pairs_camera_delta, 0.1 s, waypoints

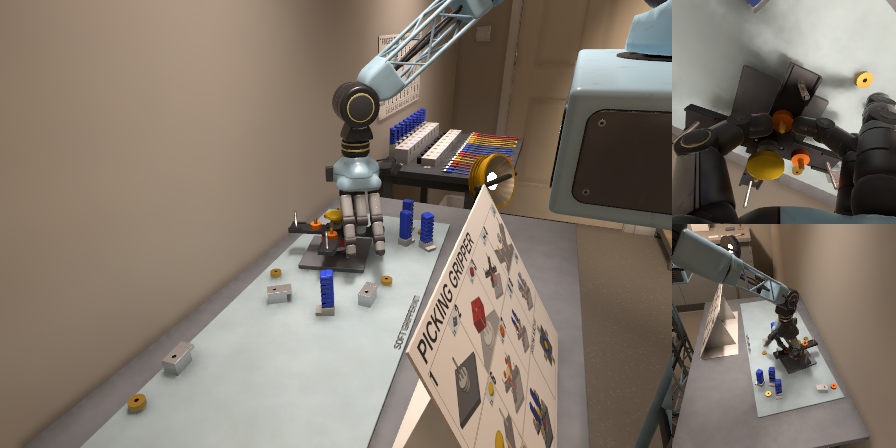R 45 10 953, 2 90 43, 16 42 -89, 20, tips 0 -24 158, 30 106 171, 0 19 160, -30 100 173. Camera 505, -4 -90 -43

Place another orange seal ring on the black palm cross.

position x=+0 y=+0 z=+0 rotation rx=-0.1 ry=+0.1 rz=-0.6 grip=-2 thumb thumb_x=+0 thumb_y=+0 thumb_z=+0 index index_x=+0 index_y=-1 index_z=+0 middle middle_x=+0 middle_y=-1 middle_z=+1 ring ring_x=+0 ring_y=+0 ring_z=+0
